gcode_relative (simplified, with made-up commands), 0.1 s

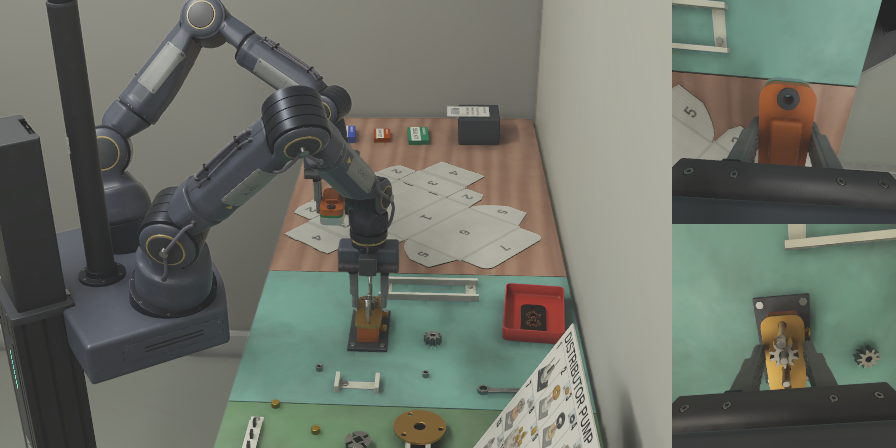R 396 -289 922, 0 0 -100, 83 -56 0, 43. L 462 -35 998, 0 0 -100, -82 57 0, 48. Base. Camera -436 -1711 1911, 42 79 -45, 87 -49 -3

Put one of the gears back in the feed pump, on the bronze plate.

T1 G91 G1 X0.9 Y0.0 Z8.8
T2 G91 G1 X0.0 Y0.0 Z0.0 A0.0 B0.0 C0.0 S38.0
